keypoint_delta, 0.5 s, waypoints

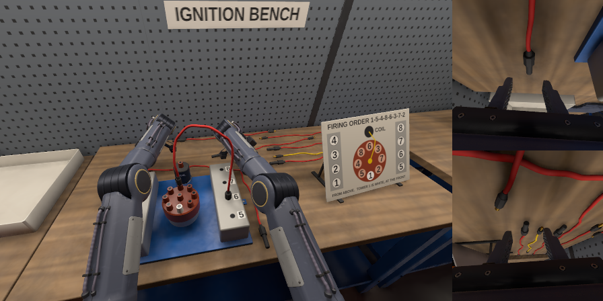R 142 517 643, 65 72 23, -33 0 94, 49. L -379 515 610, -64 76 -3, 5 0 -100, 48. Base. Camera 1433, 0 60 80, 100 0 0

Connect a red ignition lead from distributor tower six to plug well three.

R501489473473519468493520473 L500500501 B500500500
